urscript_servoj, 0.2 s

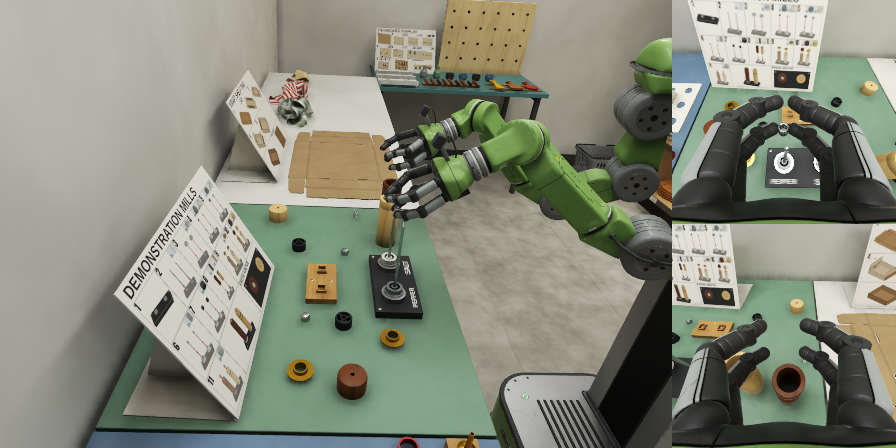R joints 16 -9 57 87 45 -88 101, 657 -278 1015, 90 8 -44, 8 -100 0, 35, tips 18 -26 147, 18 25 146, -18 26 147, -18 -26 147. L joints -19 -4 87 46 9 -86 130, 692 57 1062, 85 -1 -53, -2 -100 0, 4, tips 18 11 145, 18 -9 145, -18 -13 146, -18 12 146. Torso joints 600. Base. Camera 845 821 1480, -4 -85 -52, -100 2 5
servoj([0.2736, -0.1515, 0.9925, 1.5227, 0.7812, -1.5284, 1.7613]) # right
rq_move(185) # right
set_thumb([0.018, -0.026, 0.147]) # right
set_index([0.018, 0.025, 0.146]) # right
set_middle([-0.018, 0.026, 0.147]) # right
set_ring([-0.018, -0.026, 0.147]) # right
servoj([-0.3289, -0.0721, 1.5173, 0.8017, 0.1603, -1.5028, 2.2617]) # left
rq_move(247) # left
set_thumb([0.018, 0.011, 0.145]) # left
set_index([0.018, -0.009, 0.145]) # left
set_middle([-0.018, -0.013, 0.146]) # left
set_ring([-0.018, 0.012, 0.146]) # left
set_torso([0.600])
set_base([0.000, 0.000, 0.0000])

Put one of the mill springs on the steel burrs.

servoj([0.2734, -0.1515, 0.9908, 1.5229, 0.7804, -1.5268, 1.7604]) # right
set_ring([-0.018, -0.025, 0.147]) # right
servoj([-0.3473, -0.0905, 1.5242, 0.8139, 0.1443, -1.5106, 2.2810]) # left
rq_move(248) # left
set_middle([-0.018, -0.009, 0.145]) # left
set_ring([-0.018, 0.009, 0.145]) # left
set_base([0.000, 0.000, -0.0001])
